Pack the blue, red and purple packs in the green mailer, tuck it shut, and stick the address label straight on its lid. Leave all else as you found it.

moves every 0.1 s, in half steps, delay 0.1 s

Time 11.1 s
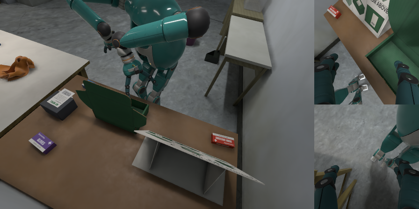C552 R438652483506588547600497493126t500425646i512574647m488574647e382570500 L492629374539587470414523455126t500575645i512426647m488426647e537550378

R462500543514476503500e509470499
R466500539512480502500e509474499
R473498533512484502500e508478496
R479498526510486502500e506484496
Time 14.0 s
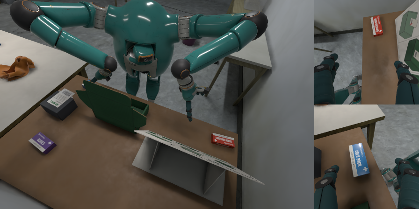C552 R428652408454579540563498577126t500425646i512574647m488574647e396560383 L559630354549587501462523410126t500575645i512426647m488426647e591550385

B506500515
hold
hold
hold
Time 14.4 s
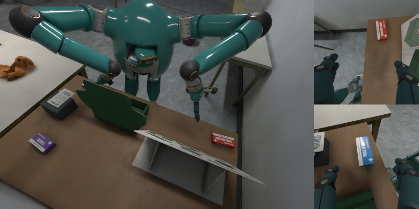C552 R431652402451579537559498581126t500425646i512574647m488574647e400560375 L565630354549587504467523409126t500575645i512426647m488426647e595550388

hold
hold
hold
hold
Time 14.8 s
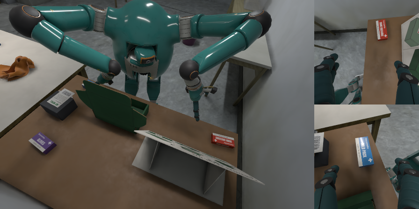C552 R431652402452579537559499581126t500425646i512574647m488574647e400560375 L565630354549587504467523409126t500575645i512426647m488426647e595550388

R494490504500498500500t500506500i500494500m500494500
R486484510501496503500t500512500i500488500m500488500
R472490517500492504500
R459502525502486505500t500510499i500489499m500489499
